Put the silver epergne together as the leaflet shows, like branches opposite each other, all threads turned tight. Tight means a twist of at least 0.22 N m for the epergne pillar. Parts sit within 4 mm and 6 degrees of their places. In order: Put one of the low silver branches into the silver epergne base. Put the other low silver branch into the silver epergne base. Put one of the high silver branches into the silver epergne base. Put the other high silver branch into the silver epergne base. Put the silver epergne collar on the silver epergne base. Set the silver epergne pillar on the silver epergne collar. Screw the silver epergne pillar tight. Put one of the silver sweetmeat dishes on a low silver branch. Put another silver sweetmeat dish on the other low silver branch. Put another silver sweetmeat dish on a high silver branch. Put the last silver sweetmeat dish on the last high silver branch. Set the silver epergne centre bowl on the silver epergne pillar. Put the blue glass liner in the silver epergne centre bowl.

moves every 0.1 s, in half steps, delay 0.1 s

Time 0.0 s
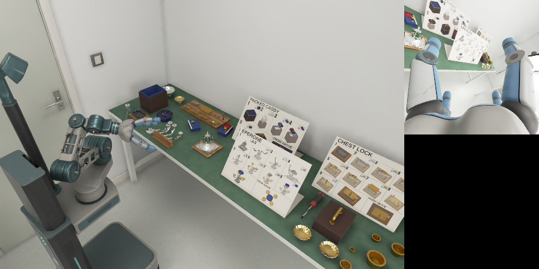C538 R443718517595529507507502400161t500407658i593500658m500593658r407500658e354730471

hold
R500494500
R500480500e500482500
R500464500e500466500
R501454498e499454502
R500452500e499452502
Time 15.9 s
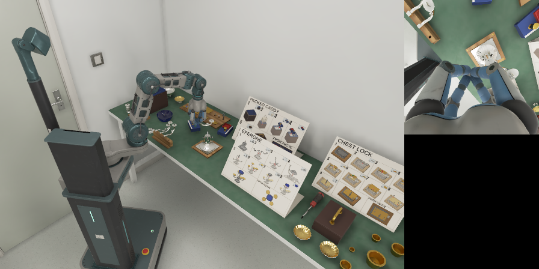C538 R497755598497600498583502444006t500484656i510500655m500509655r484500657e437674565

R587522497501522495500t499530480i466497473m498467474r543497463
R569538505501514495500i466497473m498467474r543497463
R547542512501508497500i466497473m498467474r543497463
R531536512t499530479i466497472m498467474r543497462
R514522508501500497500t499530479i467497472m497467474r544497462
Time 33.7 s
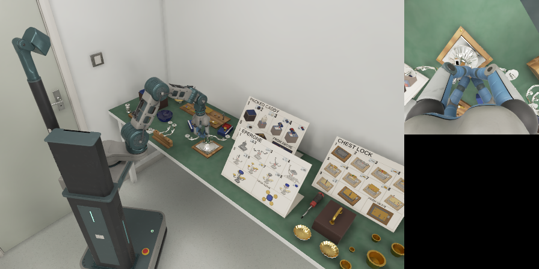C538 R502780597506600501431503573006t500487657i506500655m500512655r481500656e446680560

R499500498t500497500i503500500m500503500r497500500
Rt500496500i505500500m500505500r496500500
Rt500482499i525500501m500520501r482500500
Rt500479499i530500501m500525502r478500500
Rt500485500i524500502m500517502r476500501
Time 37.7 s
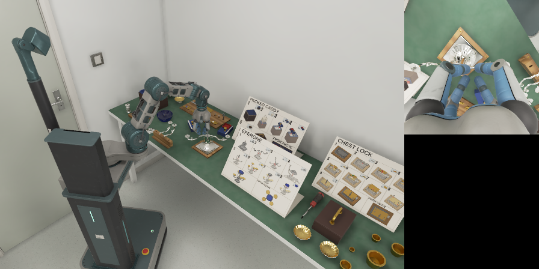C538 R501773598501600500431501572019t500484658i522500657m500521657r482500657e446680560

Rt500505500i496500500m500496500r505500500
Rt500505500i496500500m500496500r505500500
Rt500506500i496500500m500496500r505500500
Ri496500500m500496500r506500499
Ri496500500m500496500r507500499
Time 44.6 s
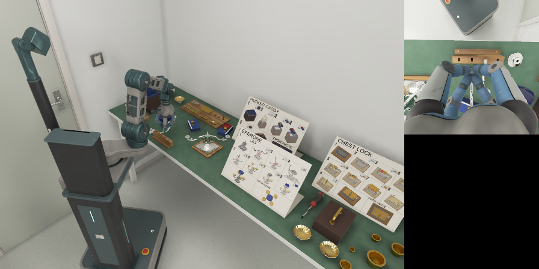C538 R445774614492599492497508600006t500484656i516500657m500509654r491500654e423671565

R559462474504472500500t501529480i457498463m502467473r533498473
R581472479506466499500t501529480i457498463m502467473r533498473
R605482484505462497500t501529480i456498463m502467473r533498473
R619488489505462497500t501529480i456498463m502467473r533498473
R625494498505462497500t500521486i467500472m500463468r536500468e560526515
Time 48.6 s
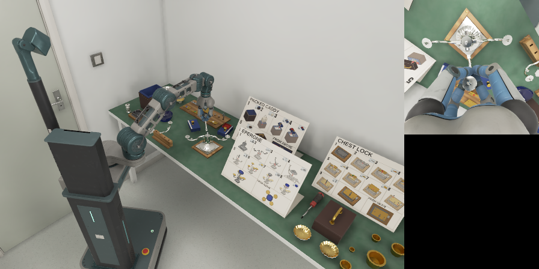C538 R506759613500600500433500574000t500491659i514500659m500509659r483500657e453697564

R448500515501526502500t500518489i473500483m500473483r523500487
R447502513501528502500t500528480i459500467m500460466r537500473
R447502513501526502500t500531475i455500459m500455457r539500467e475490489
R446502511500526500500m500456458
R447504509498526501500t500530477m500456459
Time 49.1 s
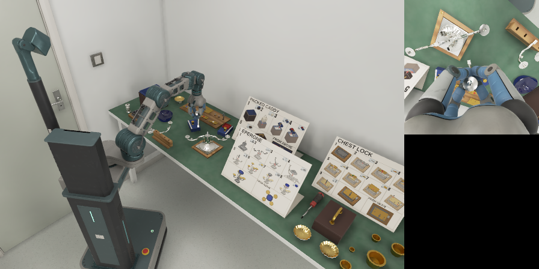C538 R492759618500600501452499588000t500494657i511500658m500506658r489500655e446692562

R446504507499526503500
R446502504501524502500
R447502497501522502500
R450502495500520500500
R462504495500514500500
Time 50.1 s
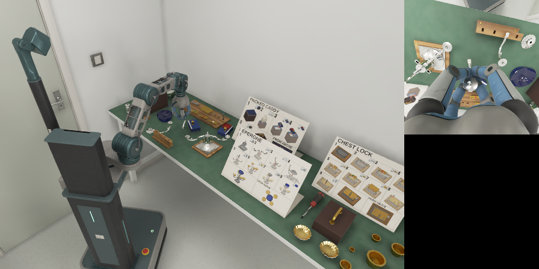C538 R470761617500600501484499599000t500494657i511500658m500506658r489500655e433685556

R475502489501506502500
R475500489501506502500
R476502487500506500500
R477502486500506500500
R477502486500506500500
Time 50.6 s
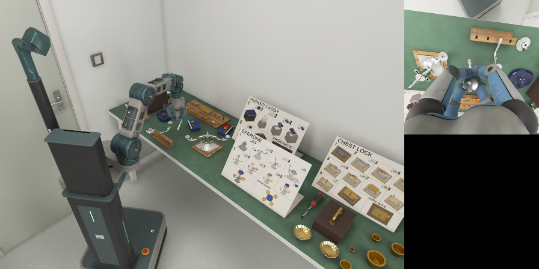C538 R463762615499600501490499599000t500494657i511500658m500506658r489500655e429682552

R477502486498506501500e484502484
R477502486498504501500e484502484
R476502484500504500500e485492483
R477502486500504500500e485490483
R477502486500506500500
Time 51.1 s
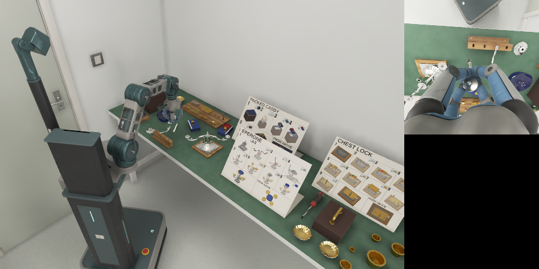C538 R457763611499600501495499600000t500494657i511500658m500506658r489500655e424681548

R477502486
R479502485500504500500
R480502486498504501500r537500468
R477504486501506502500
R475510485501506502500
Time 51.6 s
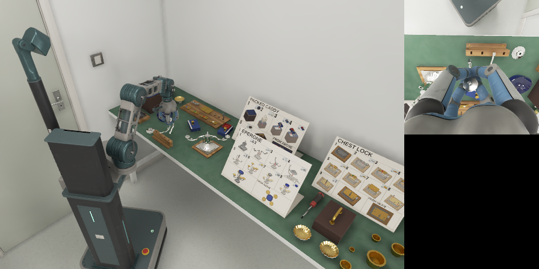C538 R451763607499600500499500600000t500494657i511500658m500506658r489500655e421679544

R477516486
R488520491500502500500
R496516498
R499508498m500457460
hold
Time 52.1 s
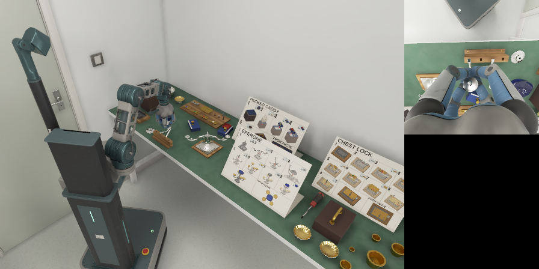C538 R447768604499600501502499600000t500494657i511500658m500506658r489500655e418678542

hold
R499504498500504500500
R495508496500510500500
R494510494500512500500
R494510494500510500500
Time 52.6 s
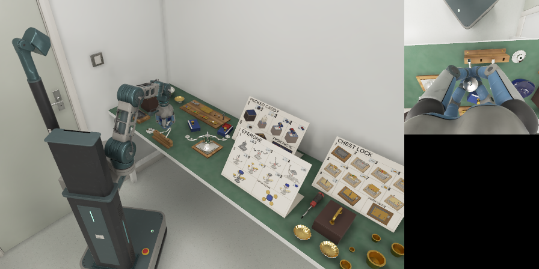C538 R446769604499600501506499600000t500494657i511500658m500506658r489500655e418678542

R495510496500508500500
R498510497500506500500
R499510498m501457460
R500510500m501457460
R500508500m501457460
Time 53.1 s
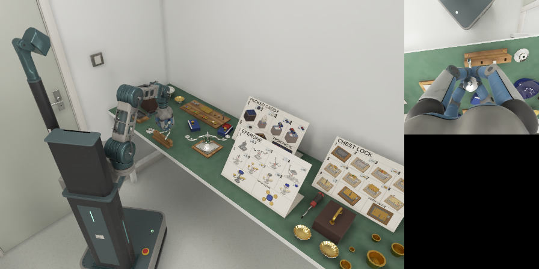C538 R445772603499600501512499599000t500494657i511500658m500506658r489500655e418678541

R500508500m501457460r537501468
Rm501457460r537501468
Rm501457460r537500469
Rm500456459
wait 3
R501500502498500501500
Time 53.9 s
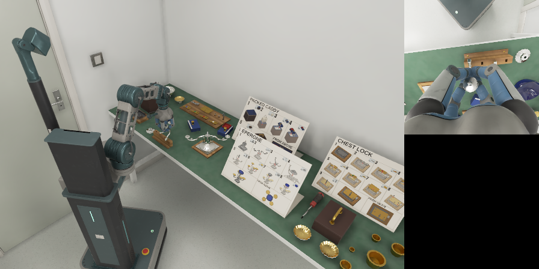C538 R445773603499600501512499599000t500494657i511500658m500506658r489500655e418679542

R504500502495500503500
R505500504494500506500
R507500508492500507500
R507498508493500509500
R508500509492500510500
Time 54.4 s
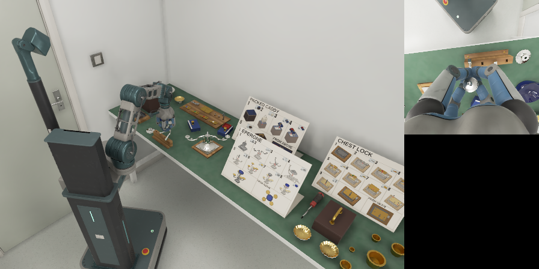C538 R446773604495600496512504599000t500494657i511500658m500506658r489500655e421680545

R509500507490500511500
R508500509490502511500
R510500508490502511500
R511500510490500511500
R511502510492500510500
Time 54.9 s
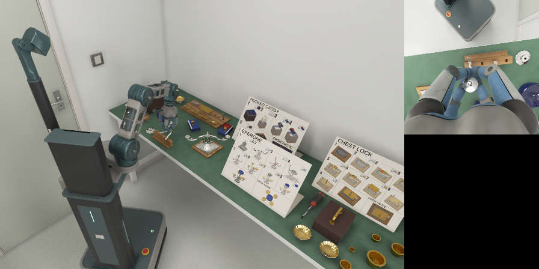C538 R448773605485598488512514598000t500494657i511500658m500506658r489500655e428684552

R508502509492500510500
R507500508490500511500
R510502508490500511500
R510502508490500511500
R510502508490500511500
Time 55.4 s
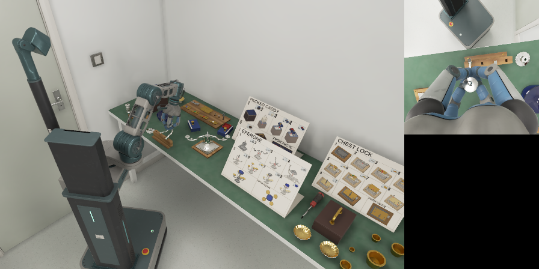C538 R451773608476595480510523597000t500494657i511500658m500506658r489500655e436687560

R510504508490500511500
R510504508490500511500
R508504509490500511500
R508504509490500511500
R508504509490500511500
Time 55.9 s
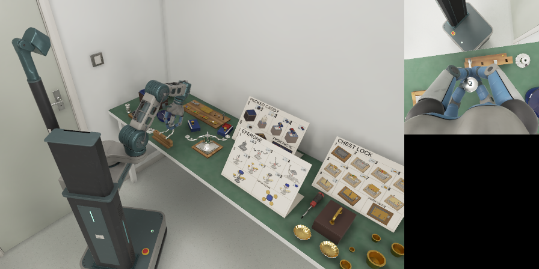C538 R453774610467590471508533594000t500494657i511500658m500506658r489500655e445689571

R510504508489500509500
R510504508489500509500
R510506508492500510500
R508506509490500511500
R508506509489500509500
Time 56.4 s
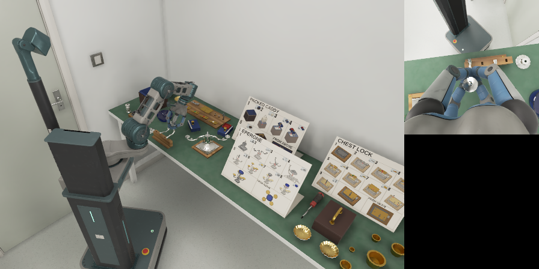C538 R455775612458583464504541591000t500494657i511500658m500506658r489500655e450691583

R509506511489500509500
R510506508491500508500
R510508508491500508500
R510508508489498509500
R507508508491498508500
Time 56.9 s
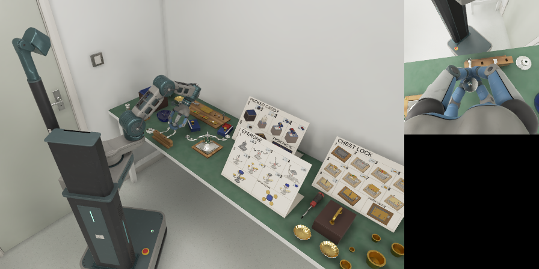C538 R457777614451576457500550587000t500494657i511500658m500506658r489500655e450695596

R504506507491500505500
R505502504493500504500
R503502505t500530477i456500461
R501502506497498502500
hold
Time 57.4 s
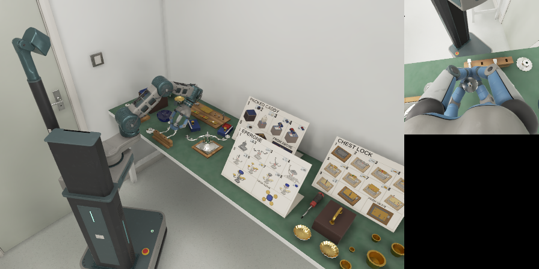C538 R458778615447570452497554584000t500494657i511500658m500506658r489500655e447700603

hold
Rt500526482i461500469m500461467r531500476
Rt500521486i468500476m500468475r525500483
Rt500516491i476500484m500475483r517500490
R503502501498500501500t500515491i476500485m500476484r516500490
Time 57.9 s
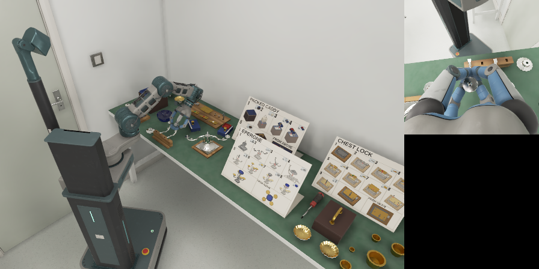C538 R458779615447570452496555583000t500493657i511500658m500507658r489500655e447701604

R505504501497502502500
R507506503496500505500t500517490i474500483m500474482r519500488
R503508505494500506500m500475483r518500489
R503510505492500507500t500516491i476500485m500476484r517500490
R503512505494500506500
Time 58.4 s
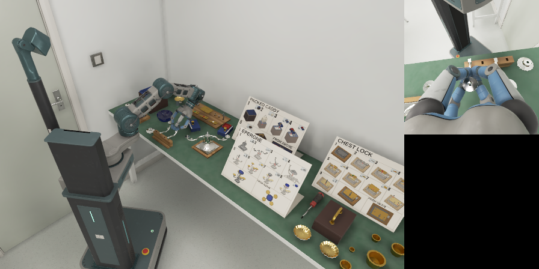C538 R459780616444565449495558581000t500493658i512500658m500507658r488500655e447705607

R503512505496500505500
R503512505495500503500
R502512503495498503500
R503510501
R503508501498500501500
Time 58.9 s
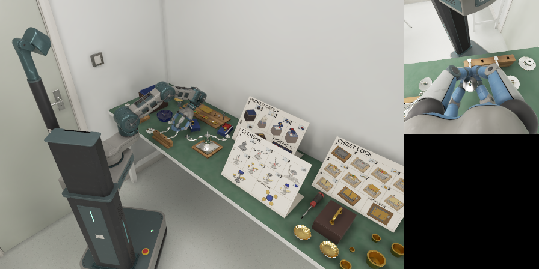C538 R460783616441560446491562578000t500493658i512500658m500507658r488500655e449712610

R501506502498500501500
R501506502
R501504502498500501500
hold
hold
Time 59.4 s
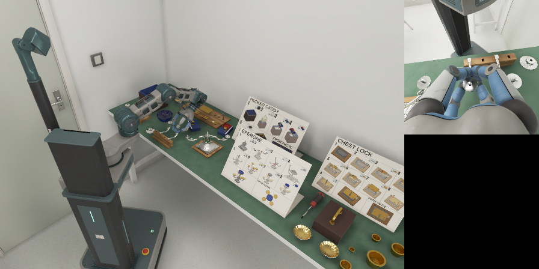C538 R460785617441559445491563577000t500493658i512500658m500507658r488500655e449715611

Rt500515491
Rt500505494i487500490m500488490r508500494
Rt500486500i507500497m500510498r491500500
Rt500478500i521500499m500525499r479500502
Rt500475502i521500501m500526501r479500503
hold
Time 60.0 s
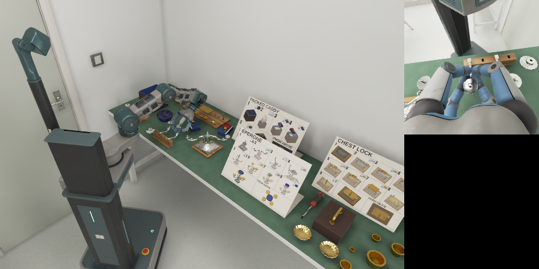C538 R460785617441559445491563577014t500482657i518500656m500515656r481500655e449715611

Rt500492500
Ri503500500
hold
hold
R501498502503500501500
R509492507510502497500
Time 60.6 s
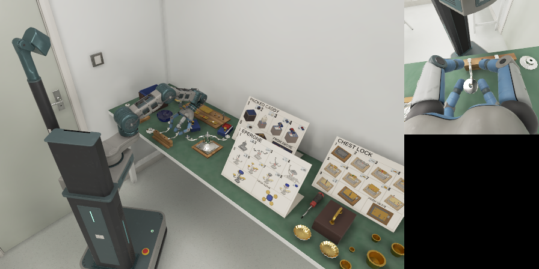C538 R460785617441559445491562578050t500465657i535500658m500534658r466500658e449715611

R517486513516504492500
R525480518522506489500
R525478518525506487500
R515470510526504482500
R503460501523500477500
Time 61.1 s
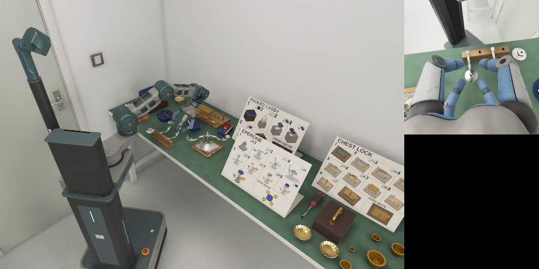C538 R465781621444573460499548588050t500465657i535500658m500534658r466500658e447710609

R495454496520500474500
R491454493518500475500e486398427
R488460484521500476500
R478466476521498476500
R471478471521496476500
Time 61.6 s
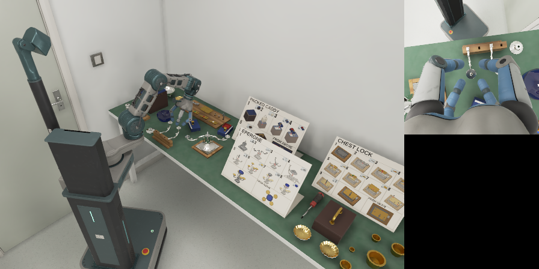C538 R464770619464590475508530595050t500465657i535500658m500534658r466500658e440685594

R467494468519492477500
R462508460519488477500
R456518454517486478500
R459528459513488483500
R470536469509490488500
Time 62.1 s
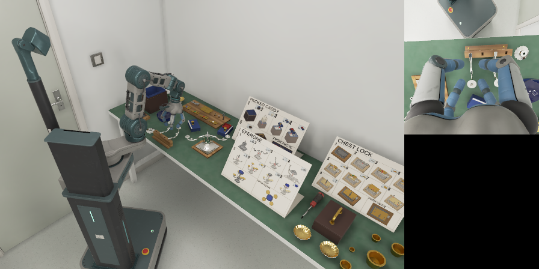C538 R454771610486598489503512599050t500465657i535500658m500534658r466500658e422671574

R484540484505494492500
R493538492
R499526498
R500510500
hold
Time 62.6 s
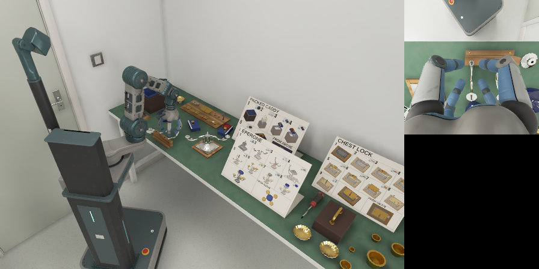C538 R452780607491599491500509600050t500465657i535500658m500534658r466500658e419670571

hold
R500522500t500505500i494500500m500495500r505500500
R500544500t500510500m500494500
R500552500t500505500i494500500r505500500
R501546502t500505500i494500500m500494500r505500500
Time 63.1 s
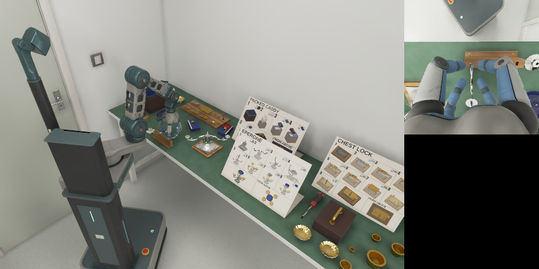C538 R451786607491599491500509600039t500472658i530500658m500530658r469500658e422671574

R498538501t500503500m500495500r505500500
R498528501t500503499i495500498m500495498r504500498
R500514500t500510496i486500494m500486494r514500494
Rt500501500i499500500m500499500r502500500
R501506502t500502500i499500500m500498500r501500500
